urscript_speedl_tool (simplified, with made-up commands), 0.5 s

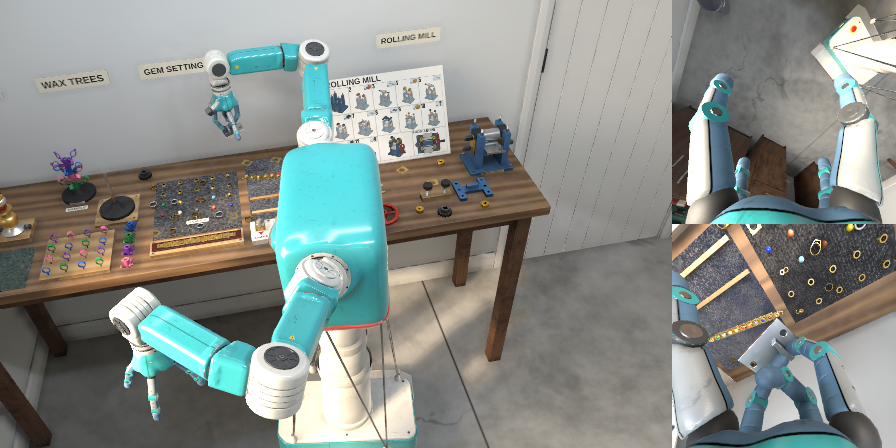R -391 1033 1628, 0 100 1, -43 -1 90, 70, tips 0 -101 104, 12 0 123, 0 -17 79, -2 0 118. L -394 1025 685, -1 100 0, -1 0 100, 126, tips 0 73 123, 73 0 123, 0 -73 123, -73 0 123. Base. Camera 1252, -3 67 74, 100 5 0

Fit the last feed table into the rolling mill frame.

right: speedl(in_tool([-0.003, -0.010, -0.008, 0.02, 0.01, 0.03]), a=5)
right: rq_move(115)
right: set_thumb([0.000, 0.000, 0.000])
right: set_index([0.000, 0.000, 0.000])
right: set_middle([0.000, 0.000, 0.000])
right: set_ring([0.000, 0.000, 0.000])
left: speedl(in_tool([0.000, 0.000, 0.000, 0.00, 0.00, 0.00]), a=5)
left: rq_move(0)
left: set_thumb([0.000, 0.000, 0.000])
left: set_index([0.000, 0.000, 0.000])
left: set_middle([0.000, 0.000, 0.000])
left: set_ring([0.000, 0.000, 0.000])
set_base([0.000, 0.000, 0.000])
